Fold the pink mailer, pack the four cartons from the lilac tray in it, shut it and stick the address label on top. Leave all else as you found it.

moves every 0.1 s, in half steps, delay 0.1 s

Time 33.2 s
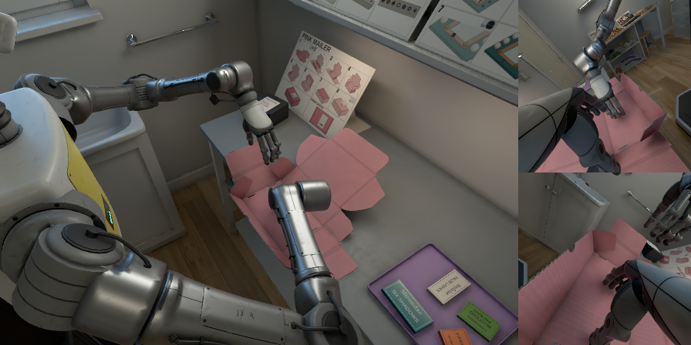C545 R507703399501600500453500588090t510498633i525604635m507604636r489605631e517643291 L495668436501600497442503582092t510502634i525394636m506393635r489394631e403639480

R478512485500490500500 L570538433506492502500t500490501i500506501m500504500
R489510491r500501500 L556566447504494500500t499507499i500497499m500499500
L532592470
Rm502499501 L511606489t499507499m500499500
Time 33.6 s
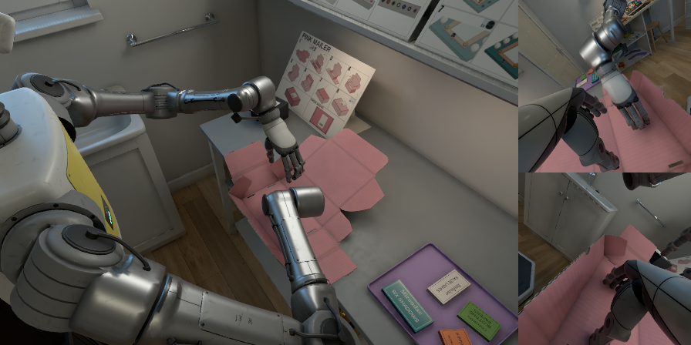C545 R504704397502600502448499586092t510497633i525605635m505606635r489605631e516644290 L509678423499600500439499579084t511497635i525398636m506396635r489395631e415645471

L500612500
Rm503499501 L499606502
Rm503499501 L498586499
R497502497t500501501 L498560499
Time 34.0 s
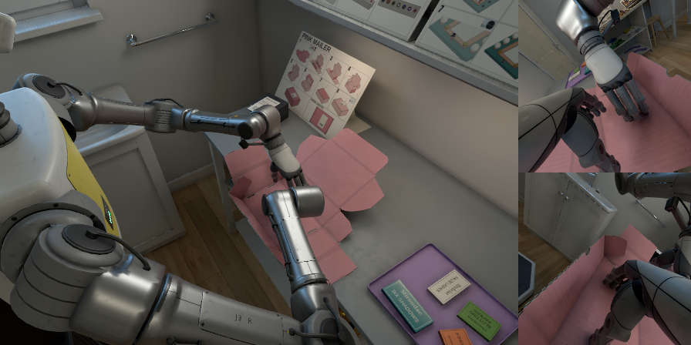C545 R504704397501600502448499586092t510497633i525605635m506605635r489605631e516644289 L510700423499600499438500579090t510502634i525396635m506395635r489395631e412653465

R492464493496504500500m503498501 L496532499
R489420491496510500500m502498501
R490392492497514501500m499500500
R497394486497514503500 Lm500498501
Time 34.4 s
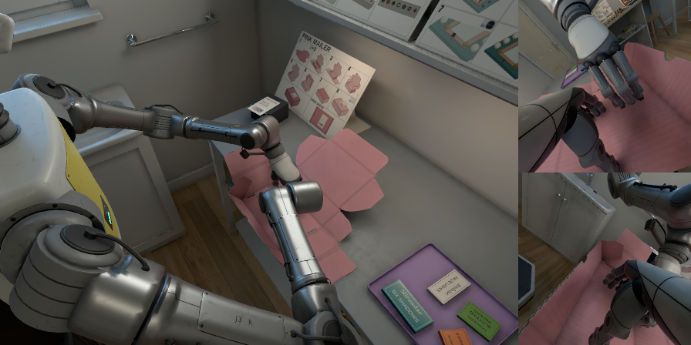C545 R502694396501600501453500588090t510498634i525605635m508604636r489605631e519639287 L510704423501600500439501579090t510502634i525396635m507397634r489395631e412654464

R524420467499514502500t500500499
R555454444501514503500 Lm500498502
R576484429503512503500
R584502426503508503500 Lt500501500m500498502
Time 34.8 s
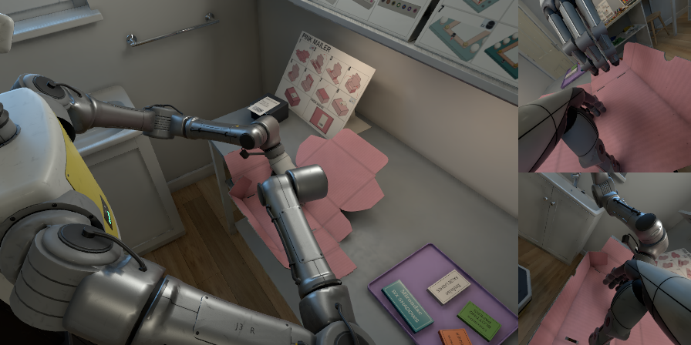C545 R509679387500600501462499592090t510498634i525605635m507604636r489606631e521630275 L510704423501600500439501579090t510502634i525396635m507396635r489395631e411654464

R586510427504508501500 Lm499497502
R583510428504510501500
R583508428504510501500
R584510426504508501500 Lt500501499m499496501
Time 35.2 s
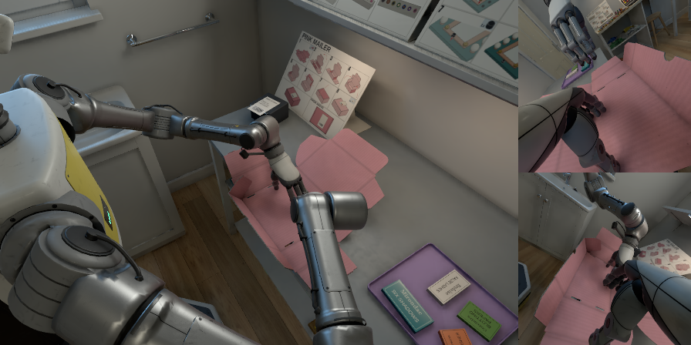C545 R527681372499600504468495595091t510498633i525605635m507604636r489606631e518624261 L510704423502600499439502579090t510502634i525396635m507397635r489395631e411654464

R584510426504508501500
R584510426502510501500
R583508428502510501500 Lt500501500m500496501
R576508434502508501500 Lm500495501
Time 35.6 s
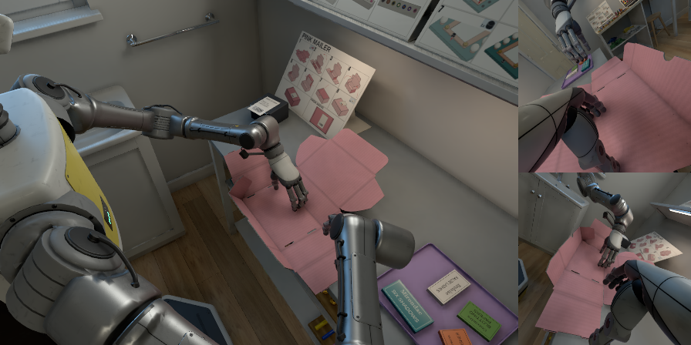C545 R545683356498600508474492596091t510498633i525605635m507604636r489606631e515620252 L510704423502600499439502579090t510503633i525396635m506396635r489395631e411654464

R549504457502504501500
R517502485500502500500
hold
Lm499494501
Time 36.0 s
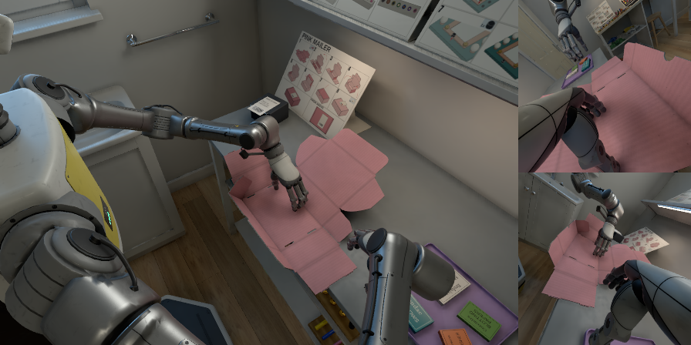C545 R553684349497600509477490597091t510498633i525605635m507604636r489606631e514620251 L510704423502600499438502579090t510503633i525396635m507397635r489395631e411654464

hold
hold
R499498504 Lm499494501
hold
R497498503 Lm499493501
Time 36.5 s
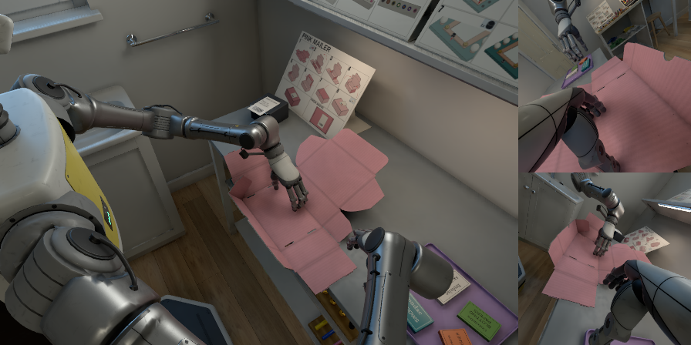C545 R553684349498600509477491597091t510498633i525605635m507604636r489606631e514620251 L510704423502600499439502579090t510502633i525396635m506396635r489395631e411654464

hold
hold
hold
Rt500503501i500503499m500501500
Rt504527504i501511497m499510500r500503500 Lt500501500m499492501
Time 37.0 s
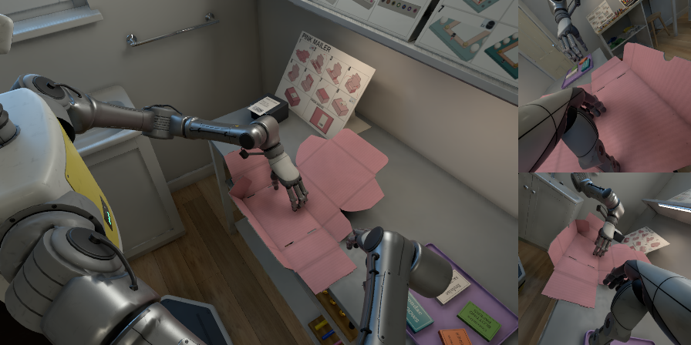C545 R553684349498600509477491597091t510498634i525605635m507605636r489606631e514620251 L510704423502600499439502579090t510502633i525396635m506396635r489395631e411654464

Rt510561498i502532485m499527496r498516497 Lt500501501
Rt516586480i503543474m498550483r495536486
Rt517581464i502532478m499544481r493542478
Rt511551468i501516487m499531480r495529483 Lt500502500
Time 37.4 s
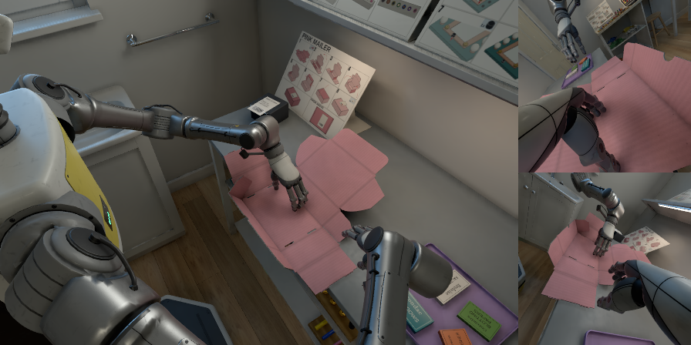C545 R553684349498600509477491597053t525581621i528647613m505652622r484640619e514620251 L510704423502600499439502579090t510502635i525396635m506396635r489395631e411654464

Ri501508492m499513489r497515488 Lt500502499
Rm499506493r499507493 Lm500492501
Rt501503497m500502497
R511516509500502500500 Lt500498500i500502500m500499500
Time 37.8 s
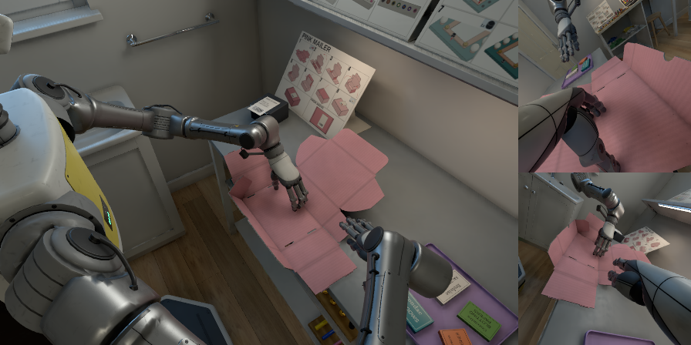C545 R553684349498600509477491597040t530604602i529655605m504664613r481656606e514620251 L510704423502600499438502579091t510502634i525396635m506396635r489395631e411654464

R535546520500506500500t500501499m500499500 Lt500492501i500505501m500502500
R552572532500508500500m500499500 Lt500491501i500505501m500503500
R558578534500510500500m500504495e514546568 Lt500493501i500502501m500502501
R549582535499506497500 Lt500496501
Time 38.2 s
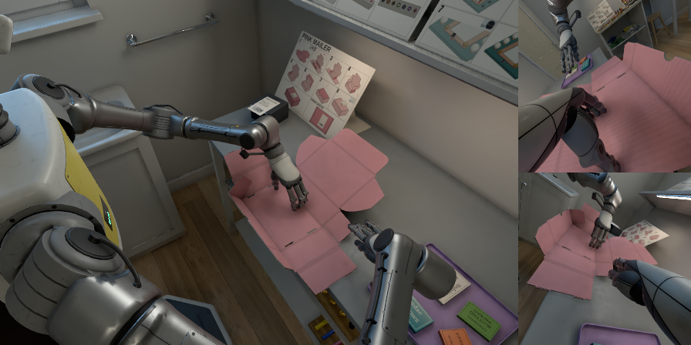C545 R562697355497600509482490598037t530605601i529655605m505660617r481657605e517628262 L510704423501600499438501579088t510502634i525399636m507396635r489395631e411654464

R535588531499498497500 Lt500497501i500499500m500501501
R515576543499486497500m500504495 L496516500503500503500t500499500
R497542561501476498500 Lt500496500i500500499
R482504555501470496500m500499500 L495516502t500493501i500502500m500502501
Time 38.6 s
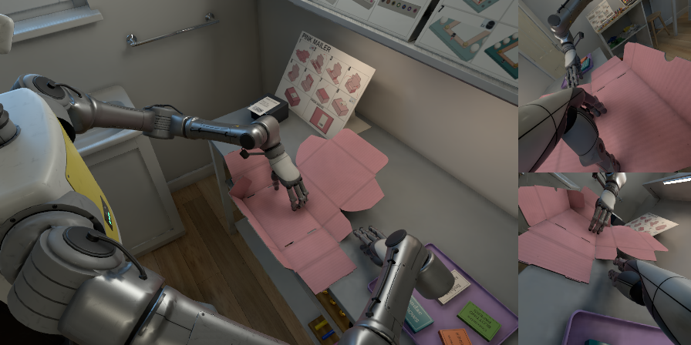C545 R567712364496600509474490596038t530605601i528655605m505663614r481657605e518637279 L510704423501600499439501579087t510501634i525399636m507397635r489395631e411654464

R474474522500466496500 Lt500494501i500501500m500501501
R463456496499468497500m500504495 Lt500496500i500499500
R454444490500474500500i501501499 Lt500498500m500500501
R445448502499482502500e506474474 Lt500499500
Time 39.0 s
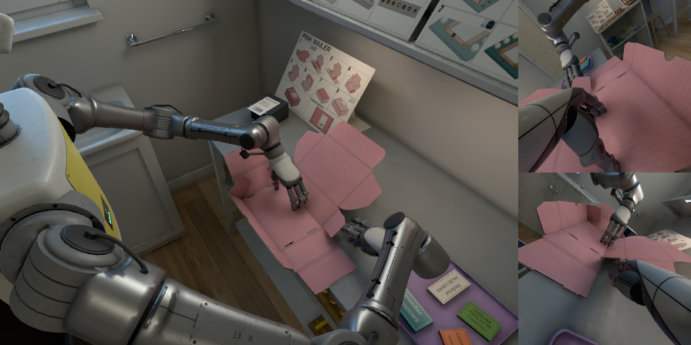C545 R560704366496600508453491588037t530605601i528654606m505662615r481657605e520634279 L510704423502600500439501579087t510501634i525399636m507397635r489395631e411654464

R438458516499488502500i502501498 Li500498500
R439476534i502500499m500499500
R447496552i500500499m501503497 Lt499500500
R460516562i499500500m501504495 Li500499500m500499501
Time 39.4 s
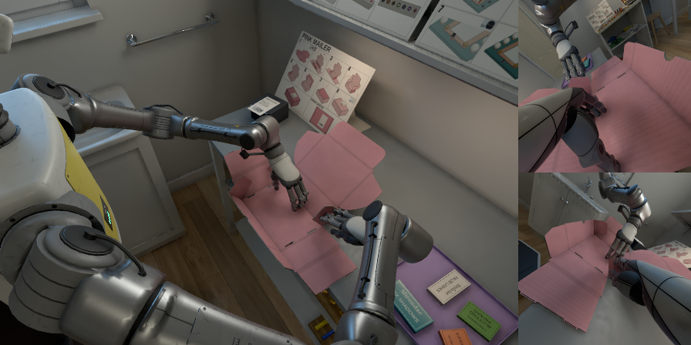C545 R548699372496600507449491586037t530605601i530655604m504660617r481657605e520632277 L510704423502600500439501579088t510501634i525397636m507397635r489395631e411654464

R474534565
R493528527m500504494
R511506461m500505494 Lt500501500
R513492408m500505493
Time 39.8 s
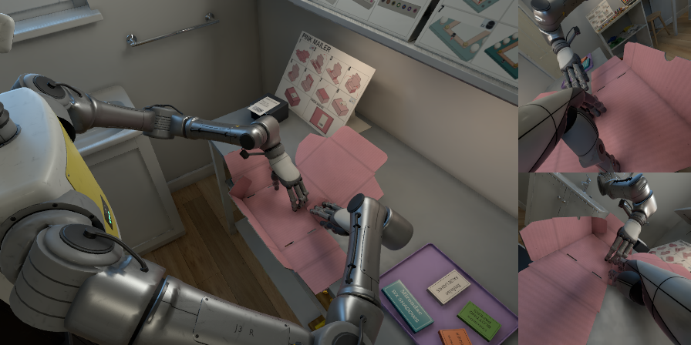C545 R546703376495600507449491586039t530605601i529655604m505663613r481657605e519635281 L510704423501600500438501579089t510501634i525396636m507396635r489395631e412654464

R490494390m500504493e486478410
R472496392m500501498
R463498394m500500499 Lm500499501
R460500396
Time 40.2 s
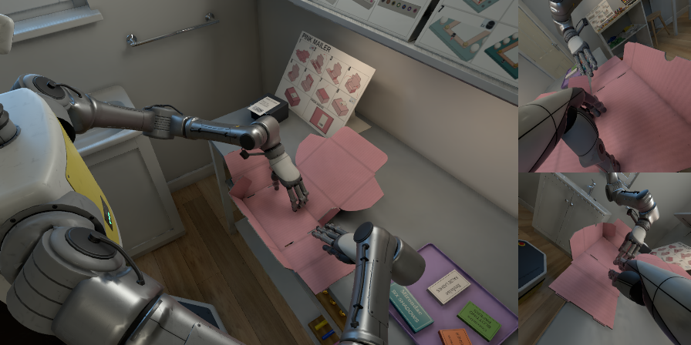C545 R542702354496600508449491585038t530605601i529655604m505663614r481657605e515631260 L510704422501600500438501579089t510502634i525396636m507397635r489395631e412654464

R458500395m500500499
R456500396m500500499
R449502402m500505494
R436506414m500506493
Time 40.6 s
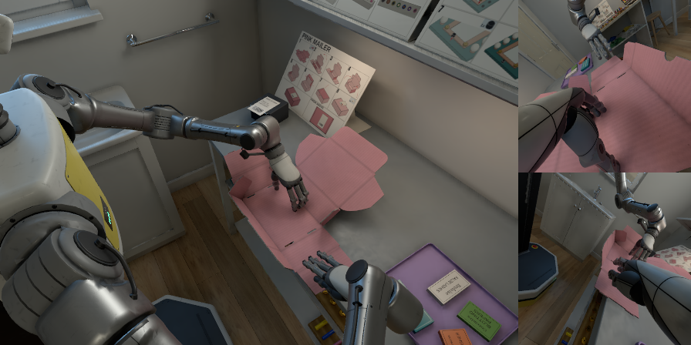C545 R533703332496600508449491585037t530605601i529655604m505660617r481657605e505624241 L510704422501600500438501579089t510502634i525396636m507397634r489395631e412654464

R418510430e459462436
R407514452e464466449
R405518473m500500499
R419520504
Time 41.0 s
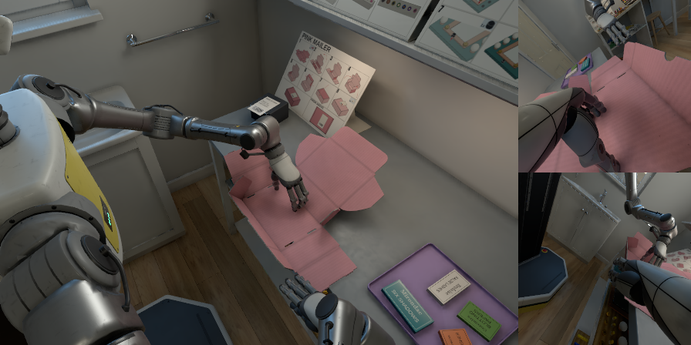C545 R515706321496600508449491586038t530605601i529655604m505663614r481657605e497617229 L510704422501600500439501579089t510502634i525396636m507397634r489395631e412654464

R443518540
R468514563m500505494
R490504567
R514490557
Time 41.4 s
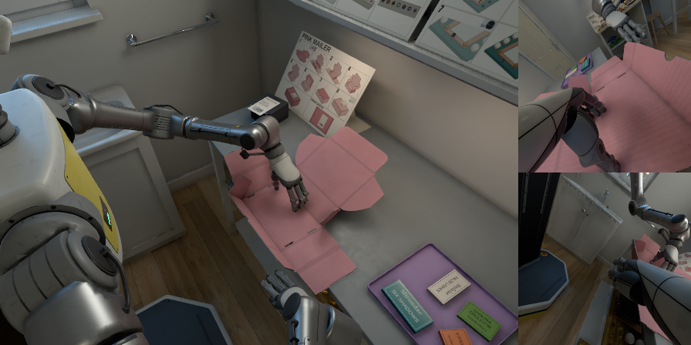C545 R507709331495600508449491585038t530605601i529655604m505662615r481657605e498624233 L510704423501600500438501579089t510502634i525396636m507397634r489395631e412654464

R541474542
R556466542
R555468550r499500500
R548478562
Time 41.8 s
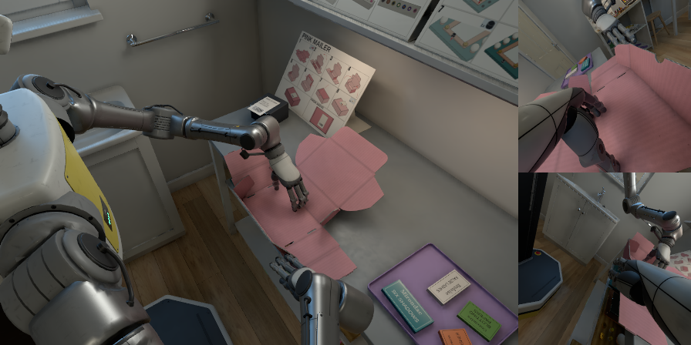C545 R517703340495600507449491585038t530605601i529655604m505663614r483656607e504627241 L510704422501600500438501579089t510502634i525396636m507397634r489395631e412654464

R538488571r497501498
R521500577
R499510577
R475518572m499504495
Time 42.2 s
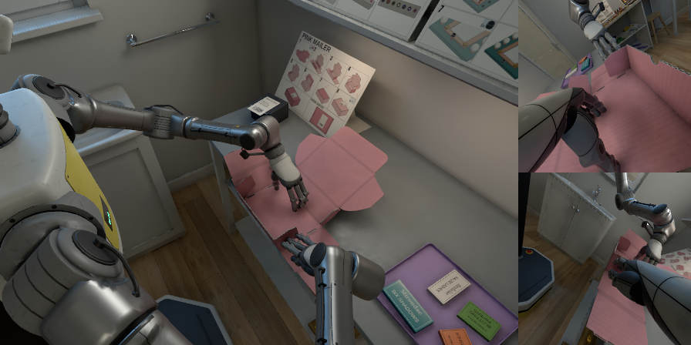C545 R522703356495600508449491585038t530605601i529655604m505662615r480656605e510633254 L510704422501600500438501579089t510502634i525396636m507397634r489395631e412654464

R454526561m499504494r501500500
R471518525
R521498474m500500499
R556486430i501500500
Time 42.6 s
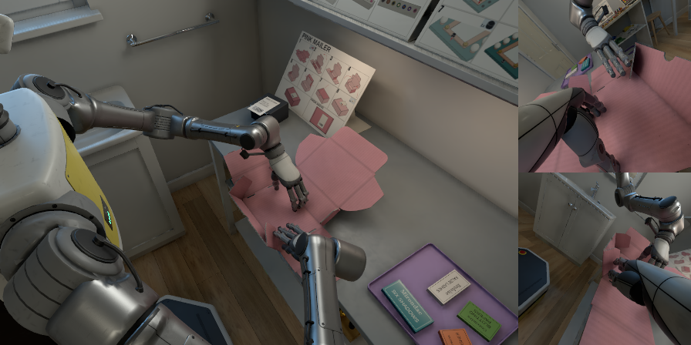C545 R519706361495600507449491585038t530605601i528655604m505663614r481656605e510636257 L510704423501600500438501579089t510501634i525396636m507397634r489395631e412654464

R556490408m500500499e495454448
R545498399m500505494
R539502397
R535504396498502499500
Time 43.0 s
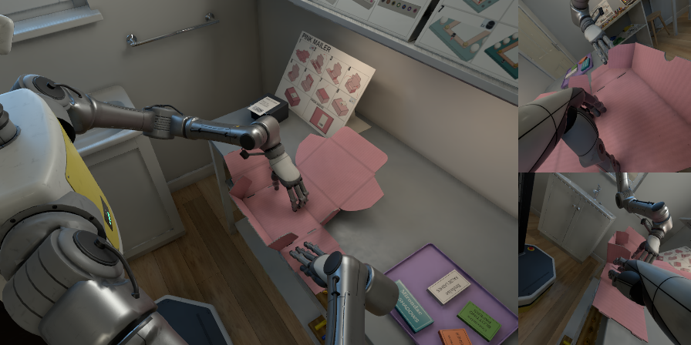C545 R530705340495600508449490585038t530605601i529655604m505662615r481656605e507628245 L510704422501600500438501579089t510502634i525396636m507397634r489395631e412654464

R535506396
R535508398
R534510399
R528534421m500500499
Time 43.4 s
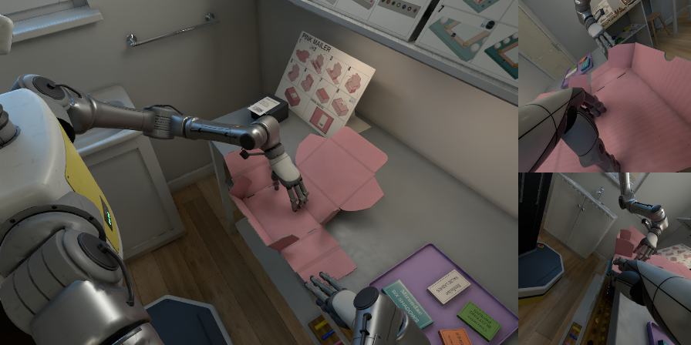C545 R537707318496600508450491586038t530605601i529655604m505663614r481656605e502622236 L510704422501600500438501579089t510502634i525396636m507397634r489395631e412654464

R517570457e497534514
R495580507m500500499e501546529
R472552553498502499500m500505494
R456506577
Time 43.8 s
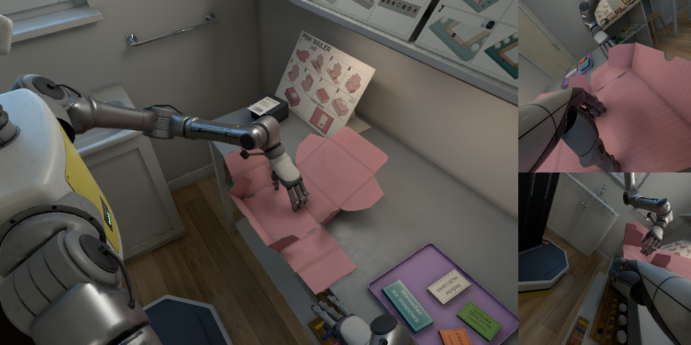C545 R537720317495600508450491586037t530605601i529655604m505660617r481656605e502630240 L510704422501600500438501579089t510502634i525396636m507397634r489395631e412654464

R453462580
R472442575r500499501
R502446570
R517454569
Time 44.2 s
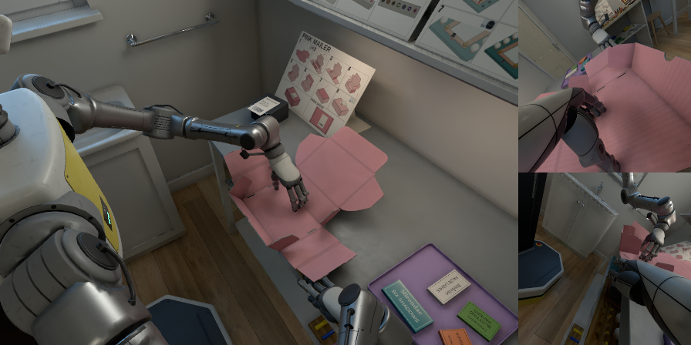C545 R532711333496600507450492586038t530605601i529655604m505662615r481655606e505629243 L510704422501600500439501579089t510502634i525396636m507397634r489395631e412654464

R511454574r500500501
R499446573
R490436567r500501499e529484531
R487432559
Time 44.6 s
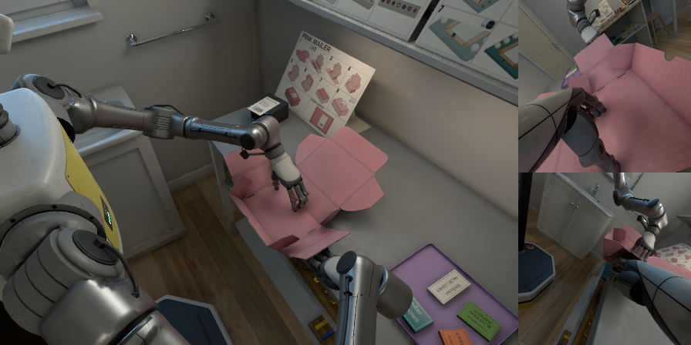C545 R533701347496600507450492586037t530605601i529654605m505661617r481655607e511628250 L510704422501600500438501579089t510502634i525396636m507397634r489395631e412654464

R482432560502500501500m499505493
R474442565m499506492
R465458572m499507491
R467478560m500507491
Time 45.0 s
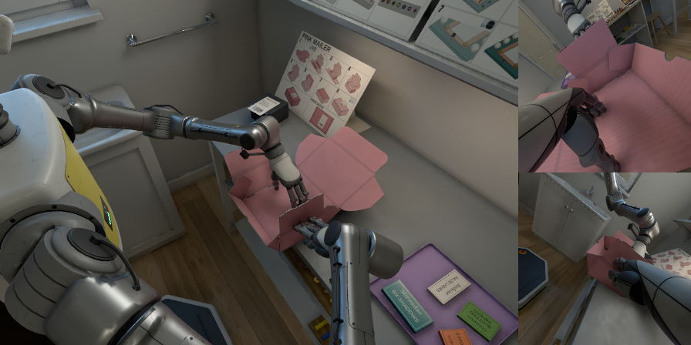C545 R528689360496600507450491586037t530605601i529655605m505661616r481656605e515626257 L510704422501600500438501579089t510502634i525396636m507397634r489395631e412654464

R482490534m500507490
R500476504m500506491
R517440485m500505491
R520410489m500504491
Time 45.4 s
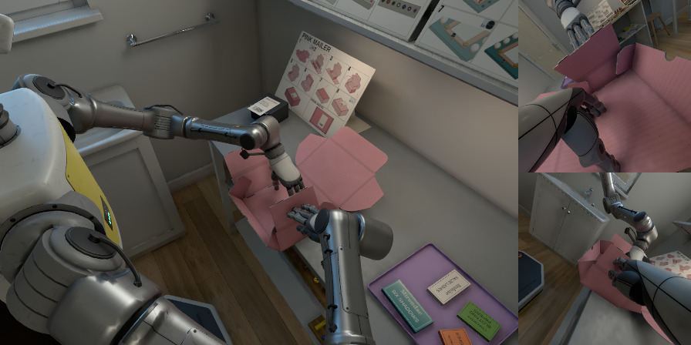C545 R528682363496600508450491586040t530605601i529655604m505666610r481656605e516624258 L510704422501600500438501579089t510502634i525396636m507397634r489395631e412654464

R509398506m500501496
R500418517m500502495
R497458512m500498504
Rm500497506
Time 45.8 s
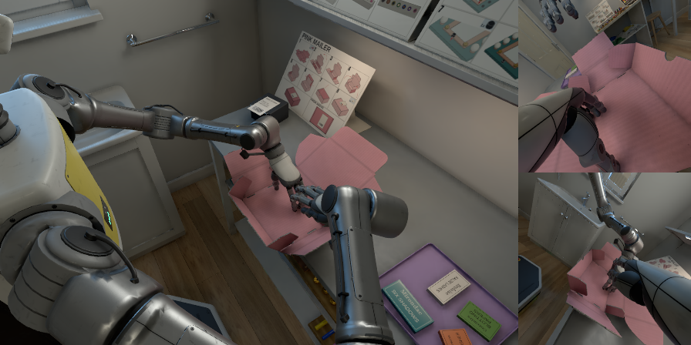C545 R529667365496600508450491586041t530605601i529655604m505668605r481656605e519616258 L510704423501600500438501579089t510502634i525396636m507397634r489395631e412654464

Rm500497506
hold
Rm500501500
Rt499498503i499498502m500501500
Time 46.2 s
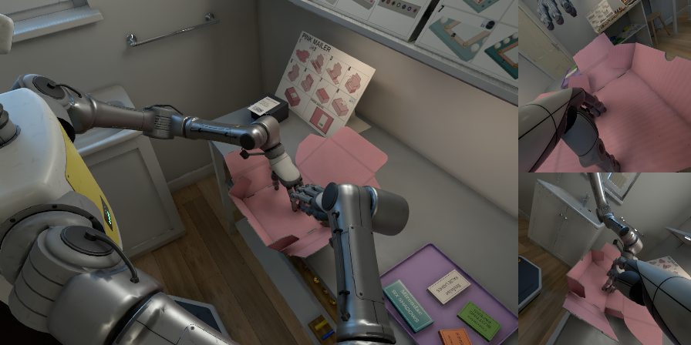C545 R529667364495600508450491586040t530605601i529655604m505666610r481656605e519616258 L510704423501600500438501579089t510502634i525396636m507397634r489395631e412654464

Rt494478520i498489512m500493507r500498503
Rt487442534i498478520m501475518r503488512
Rt482406531i497469524m502458523r506472521
Rt484408513i498470518m502460516r506465521
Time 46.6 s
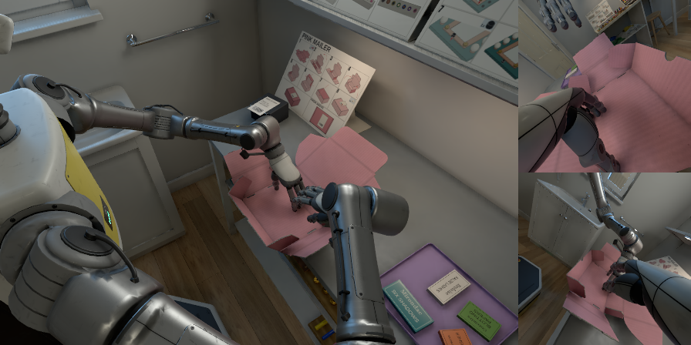C545 R529667364495600508450491586069t519553634i527634624m506642628r484644618e519616258 L510704423501600500438501579089t510502634i525396636m507397634r489395631e412654464

Ri498479511m501474508r504471513
Rt496471495i499489505m500486502r502483506
hold
Rm500497500
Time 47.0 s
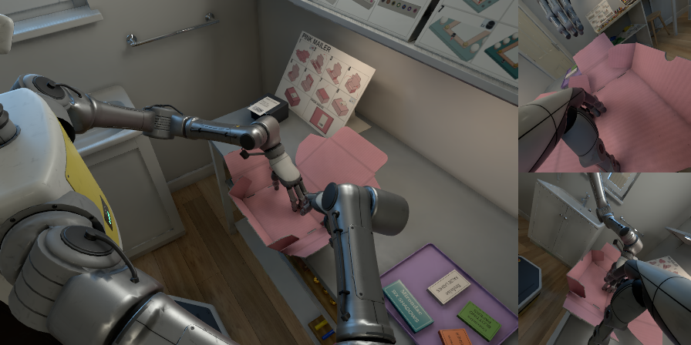C545 R529667364495600508450491586104t509492634i525611635m507613635r488614631e519616258 L510704423501600500438501579089t510502634i525396636m507397634r489395631e412654464

R503500510497500501500t500501500i500498500m500496500r500496500
R509500525494498504500t501505501i500495500m500493500r500493500
R515502538493498506500t501509501i500493500m500490500r500490500e523502555
R517502543493500506500t502510500i500495499m500489500r500489500
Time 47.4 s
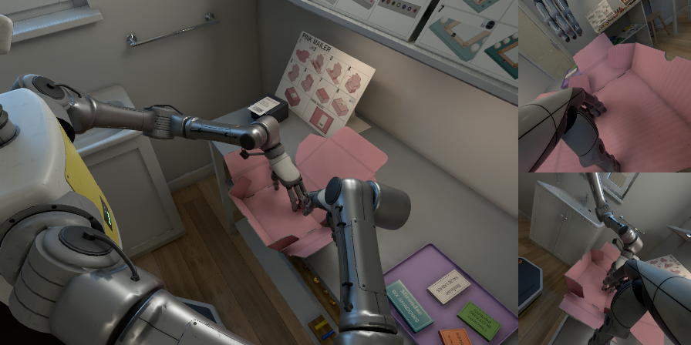C545 R531667369493600505450492586093t510496634i524604637m507606635r488607631e522617264 L510704423501600500439501579089t510502634i525396636m507397634r489395631e412654464

R515502543491500505500t502510500m500489500r500489500
R515502543491498505500t501509500i500496499m500489500r500489500
R517502543491498505500t502509500i500493499m500489500r500490500
R518500542493500506500t502510500i500490500m500489500r500489500
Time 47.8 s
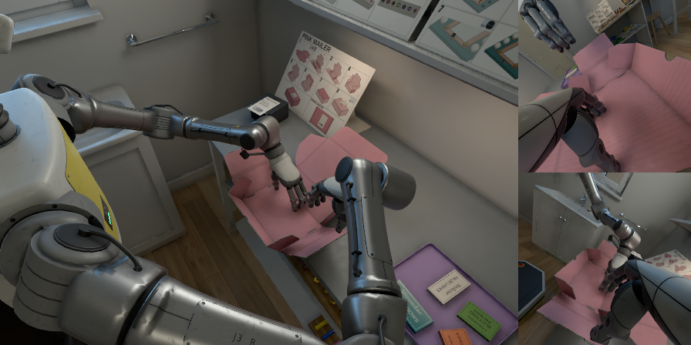C545 R534668377488599499449495586071t512508634i524597636m506592635r489593631e526618277 L510704423501600500438501579089t510502634i525396636m507397634r489395631e412654464

R516500541494500504500t502510500i500490500m500489500r500489500
R516502541492500503500t502510500i500490500m500495500r500495500
R516504541491498505500t500503500i500490500m500495500r500495500
R514508540491498505500t500502500i500495500
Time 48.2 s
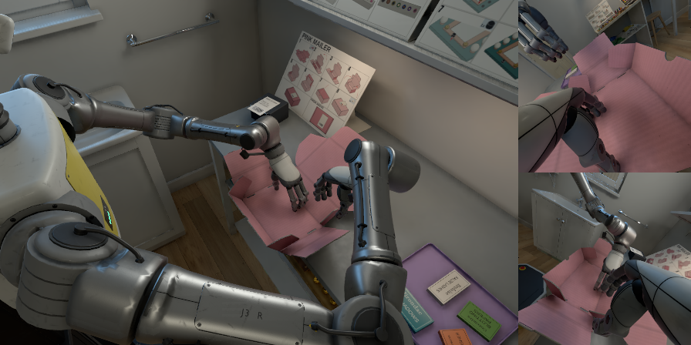C545 R538668386484598493449497586048t513519634i524584636m506583635r489583631e528618289 L510704423501600500438501579089t510502634i525396636m507397634r489395631e412654464

R512516535494500504500t500499500i501500500m500499500
R508526529495500502500t501510499i500496499m500497499
R502534516t500501500i500498500m500499500
R495538507498500499500t500502500i500498500m500499500
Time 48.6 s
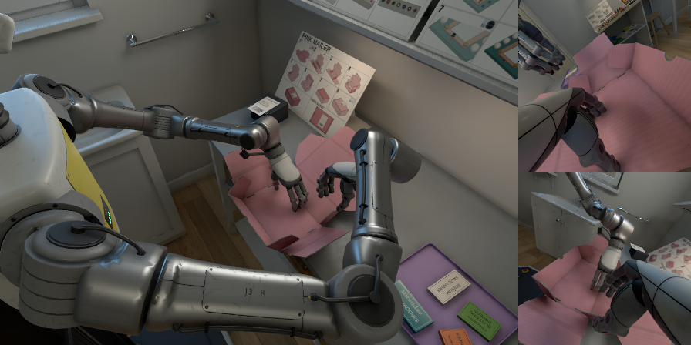C545 R540674391481598489448499586040t514524634i525580635m506579635r489581631e528620299 L510704423501600500438501579089t510502634i525396636m507397634r489395631e412654464

R493540497t500498500m500501500
R489542496500500500500t500499500m500501500
R491540496
R493534497
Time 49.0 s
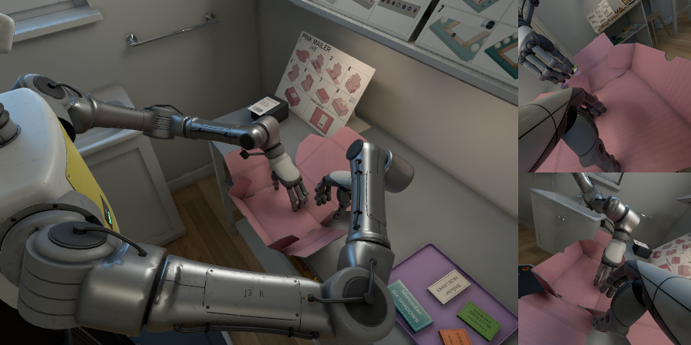C545 R538682391481597489448500586043t514521634i525580635m506580635r489581631e526625299 L510704423501600500439501579089t510502634i525396636m507397634r489395631e412654464

R493530495
R493530495
R493530497e497508503
R493530497e495510502
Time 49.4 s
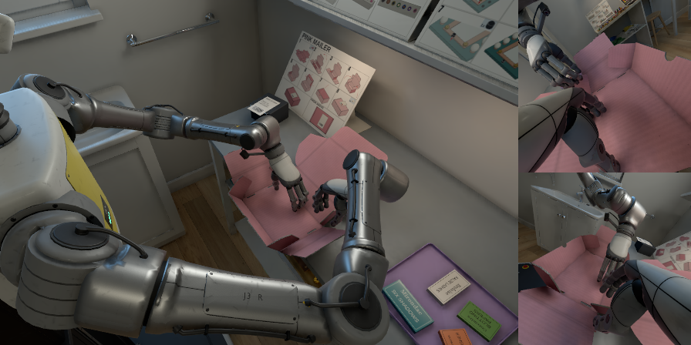C545 R537689390481597489448500586043t514521634i525580635m506580635r489581631e525628298 L510704423501600500438501579089t510502634i525396636m507397634r489395631e412654464

R494522500t500503500i500496500m500497500r500496500
R492510503t501504500i500495500m500495500r500495500
R493502508t501504500i500495500r500495500
R494500510t501504500i500495500m500495500r500495500
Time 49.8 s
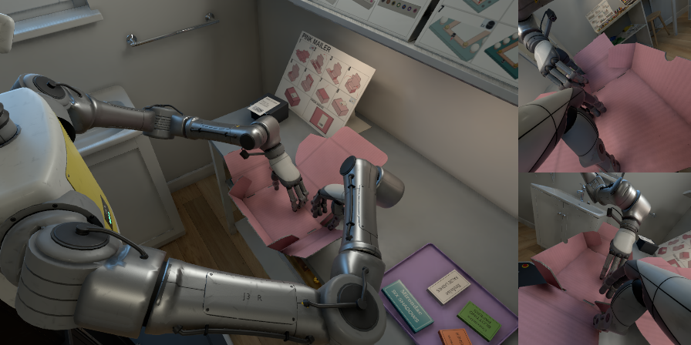C545 R536692390481598489449500586035t514525634i525576635m506576635r489576631e524629299 L510704423501600500438501579089t510502634i525396636m507397634r489395631e412654464

R494498510i500495500m500495500r500495500
R494498510t501503500i500495500m500495500r500495500
R494498510t501503500i500495500m500495500r500495500
R494500509t501504500i500495500m500495500r500495500
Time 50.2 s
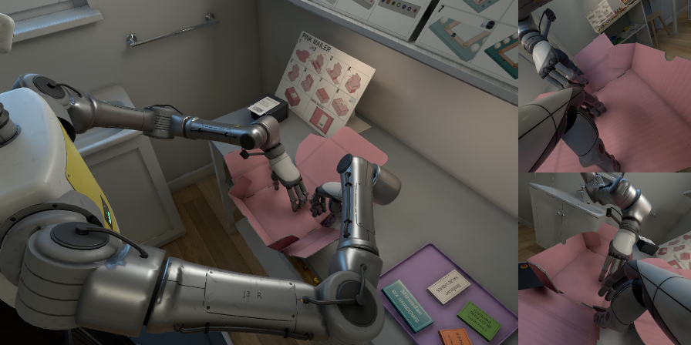C545 R535692393481598489449500586026t515528634i525570635m506570635r489570631e524629300 L510704423501600500439501579089t510502634i525396636m507397634r489395631e412654464

R495500507i500495500m500495500r500495500
Rt501504500i500495500m500495500r500495500
R497498501t501504500i500495500m500495500r500495500
Rt501504500i500494500m500495500r500494500
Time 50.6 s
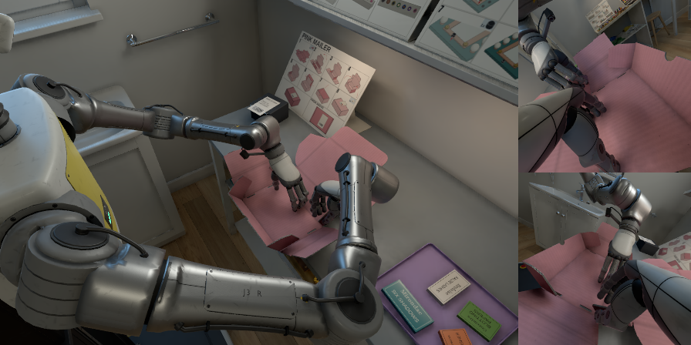C545 R534692393481598489449500586016t516532634i525564636m506564635r489564632e524630301 L510704423501600500438501579089t510502634i525396636m507397634r489395631e412654464

Rt501504500i500494500m500495500r500494500 L489492500
Rt501504500i500494500m500495500r500494500 L479450494
Rt501504500i500495500m500495500r500495500 L465416480501504503500i500499499
Rt501504501m500495500 L447410466500510500500i500499500e487484521
